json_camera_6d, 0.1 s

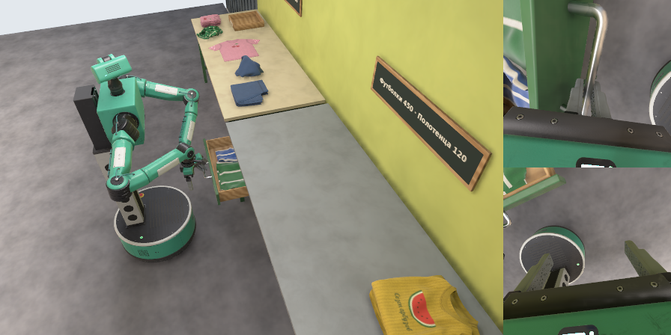R -325 71 1962, 5 74 67, 6 67 -74, 110. L -309 13 2360, 54 53 65, -81 54 22, 12. Base. Camera 2297, -6 -73 -68
{"right": {"position": [-0.325, 0.071, 1.962], "rotation": [0.997, -0.072, 0.011, 0.056, 0.669, -0.741], "gripper": 0.110}, "left": {"position": [-0.309, 0.013, 2.360], "rotation": [0.235, 0.647, -0.725, -0.809, 0.544, 0.223], "gripper": 0.012}, "base": [0.000, 0.000, 0.000]}

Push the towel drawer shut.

{"right": {"position": [-0.325, 0.071, 1.963], "rotation": [0.997, -0.072, 0.011, 0.057, 0.669, -0.741], "gripper": 0.110}, "left": {"position": [-0.285, 0.008, 2.362], "rotation": [0.226, 0.645, -0.730, -0.783, 0.566, 0.258], "gripper": 0.009}, "base": [0.000, 0.000, 0.000]}
